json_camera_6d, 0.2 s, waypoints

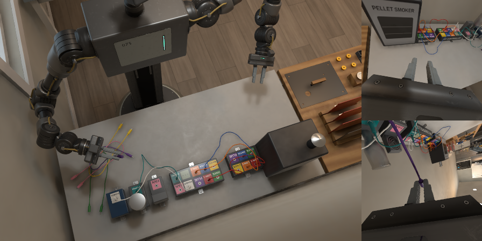R -264 147 1245, 95 27 13, 23 -94 26, 11. L 365 -189 1419, -9 96 27, -99 -10 1, 26. Base. Camera 1489, 2 -33 -94
{"right": {"position": [-0.264, 0.147, 1.245], "rotation": [-0.193, 0.217, 0.957, 0.229, -0.938, 0.259], "gripper": 0.011}, "left": {"position": [0.365, -0.189, 1.419], "rotation": [-0.033, 0.267, -0.963, -0.995, -0.100, 0.006], "gripper": 0.026}, "base": [0.000, 0.000, 0.000]}

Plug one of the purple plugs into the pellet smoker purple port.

{"right": {"position": [-0.257, 0.131, 1.188], "rotation": [0.060, 0.285, 0.957, 0.171, -0.947, 0.271], "gripper": 0.000}, "left": {"position": [0.365, -0.189, 1.419], "rotation": [-0.038, 0.266, -0.963, -0.995, -0.102, 0.012], "gripper": 0.026}, "base": [0.000, 0.000, 0.000]}
